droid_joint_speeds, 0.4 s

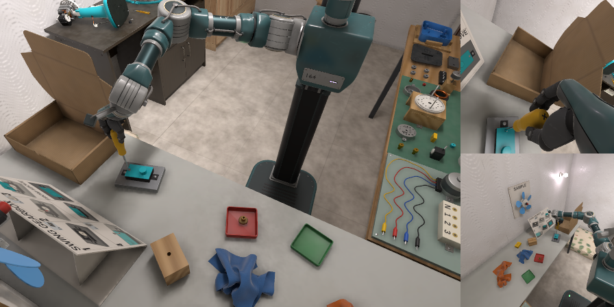R joints 110 60 -117 74 -109 100 -62, 545 -510 994, 3 2 -100, -30 -95 -3, 22, tips 15 27 124, 24 63 125, 6 64 126, -10 43 56, -22 42 51. Torso joints 672. Base. Camera 1000 -4 1645, -62 -20 -76, -36 93 5

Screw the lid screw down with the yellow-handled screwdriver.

[0.03, 0.00, 0.01, 0.00, 0.01, 0.05, 0.01, 0.93, 0.000, 0.000, 0.000, 0.000, 0.000, 0.000, 0.000, 0.000, 0.000, 0.000, 0.000, 0.000, 0.000, 0.000, 0.000, 0.000, 0.000, 0.000, 0.000]
